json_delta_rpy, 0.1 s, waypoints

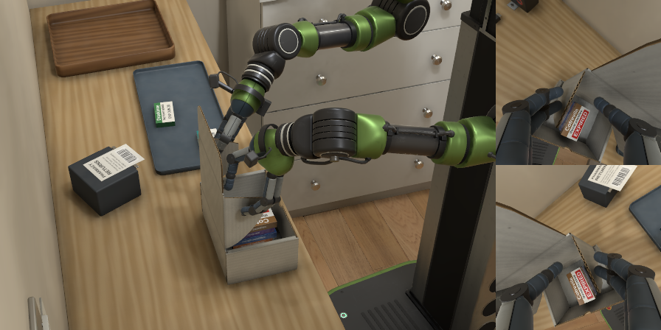R 505 -109 201, 53 0 -85, -50 -81 -31, 45, tips 0 -31 145, 12 31 147, -12 30 147. L 527 43 202, 51 -14 -85, 27 -91 32, 45, tips 0 31 145, 12 -30 147, -12 -31 146. Base. Camera 914 980 1114, -30 -71 -64, -91 41 -2

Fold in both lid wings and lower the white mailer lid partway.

{"right": {"position": {"x": -1.3, "y": -0.9, "z": -0.8}, "rotation": {"roll": 0.0, "pitch": -1.3, "yaw": 1.6}, "grip": 0.29, "thumb": {"thumb_x": 0.0, "thumb_y": 4.5, "thumb_z": 0.0}, "index": {"index_x": 0.0, "index_y": -4.5, "index_z": 0.0}, "middle": {"middle_x": 0.0, "middle_y": -1.5, "middle_z": 0.0}}, "left": {"position": {"x": -1.3, "y": 0.9, "z": -1.0}, "rotation": {"roll": 0.0, "pitch": -1.3, "yaw": -2.1}, "grip": 0.31, "thumb": {"thumb_x": 0.0, "thumb_y": -4.0, "thumb_z": 0.0}, "index": {"index_x": 0.0, "index_y": 4.5, "index_z": 0.0}, "middle": {"middle_x": 0.0, "middle_y": -0.8, "middle_z": 0.1}}, "base": {"forward": -0.5, "left": -0.4, "turn_left": 0.0}}
